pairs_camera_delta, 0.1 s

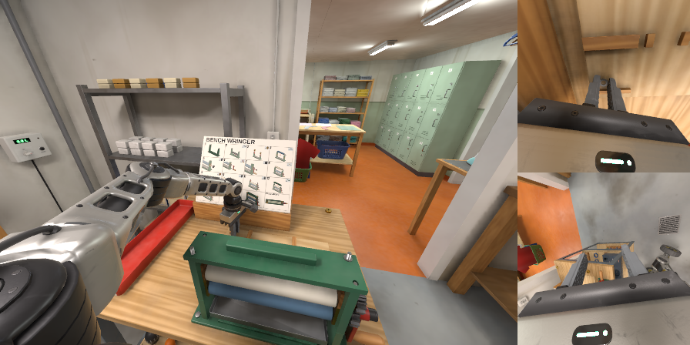R 451 215 30, 29 64 71, -9 76 -64, 61. L -98 244 714, 0 91 42, -46 37 -81, 15. Base. Head 37 25. Camera 536, 0 -91 -42

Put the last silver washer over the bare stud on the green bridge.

R: position x=+0 y=+0 z=+0 | L: position x=-1 y=-22 z=-11 rotation rx=-0.1 ry=-0.2 rz=+0.0 grip=-2 | base forward=+0 left=+0 turn_left=+0.0 | head pan=-0.1 tilt=+0.0
